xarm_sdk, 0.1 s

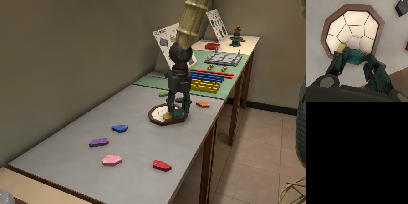R 590 -171 50, 1 0 -100, -78 -63 0, 51. Camera 356 755 517, 32 -85 -42, -94 -34 -1
arm.set_servo_cartesian([589.7, -171.4, 50.4, -179.9, -0.3, -51.2])
arm.set_gripper_position(387)

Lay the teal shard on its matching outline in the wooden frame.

arm.set_servo_cartesian([589.8, -171.6, 46.1, -179.9, -0.3, -51.1])
arm.set_gripper_position(357)
